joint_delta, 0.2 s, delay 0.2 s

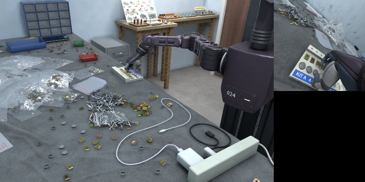R joints 95 139 -92 98 99 -57 -21, 130 -607 23, 0 1 -100, 92 -39 0, 14, tips 14 21 91, 14 57 91, 6 37 60, -8 35 53, -18 34 48. Torso joints 444. Base. Camera 899 302 512, -59 -67 -45, -75 66 1

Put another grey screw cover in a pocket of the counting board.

R449422547565457506644499t500501499i500500500m500500502r500499502l501499502 T497 B500500500
